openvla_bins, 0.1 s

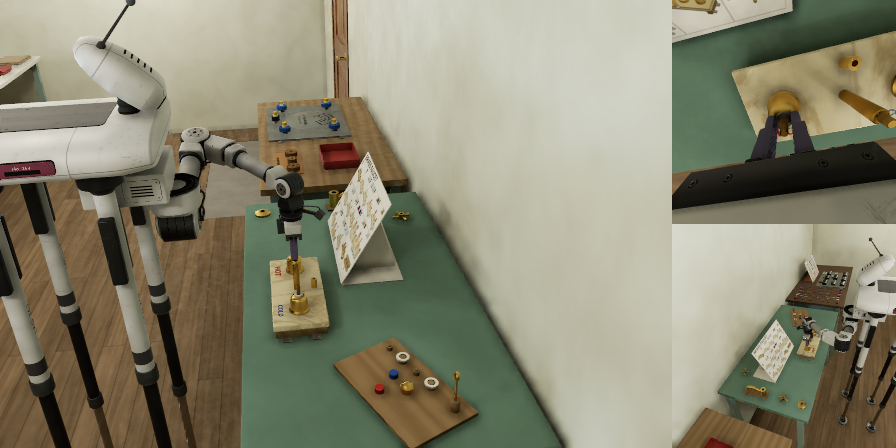R -126 87 1808, 2 88 47, 14 46 -88, 20. Base. Camera 1027, -3 -88 -47

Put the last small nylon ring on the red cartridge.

128 128 128 128 128 128 82 128 128 128
